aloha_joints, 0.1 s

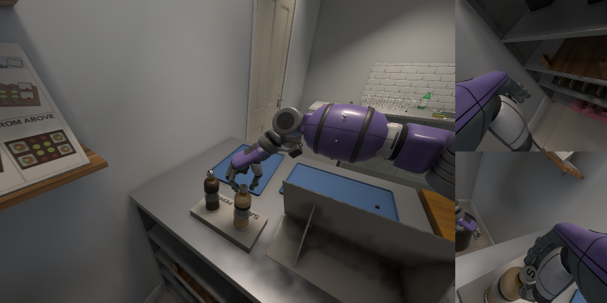R joints 110 42 -95 87 118 -60 -43, 509 -96 1101, 0 -1 -100, 16 99 0, 30, tips 14 24 124, 24 69 126, 6 69 125, -10 40 66. L joints -7 5 -7 91 -22 -37 40, 304 199 655, 0 -1 -100, -96 -30 0, 96, tips 15 12 123, 21 -106 124, 4 -106 125, -13 -107 122. Torso joints 507. Base. Head -6 29. Camera 130 -9 1430, 87 -9 -48, -10 -100 0
[-0.120, 0.089, -0.121, 1.588, -0.384, -0.643, 0.702, 1.00, 0.015, 0.012, 0.123, 0.021, -0.106, 0.124, 0.004, -0.106, 0.125, -0.013, -0.107, 0.122, 1.925, 0.739, -1.665, 1.519, 2.061, -1.041, -0.754, 0.32, 0.014, 0.024, 0.124, 0.024, 0.069, 0.126, 0.006, 0.069, 0.125, -0.010, 0.040, 0.066, 0.507, 0.000, 0.000, 0.000, -0.099, 0.498]

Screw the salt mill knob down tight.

[-0.120, 0.089, -0.121, 1.579, -0.384, -0.639, 0.703, 1.00, 0.015, 0.012, 0.123, 0.021, -0.106, 0.124, 0.004, -0.106, 0.125, -0.013, -0.107, 0.122, 1.856, 0.584, -1.580, 1.228, 2.202, -1.377, -1.284, 0.31, 0.014, 0.024, 0.124, 0.024, 0.069, 0.125, 0.006, 0.070, 0.125, -0.010, 0.040, 0.065, 0.508, 0.000, 0.000, 0.000, -0.097, 0.496]
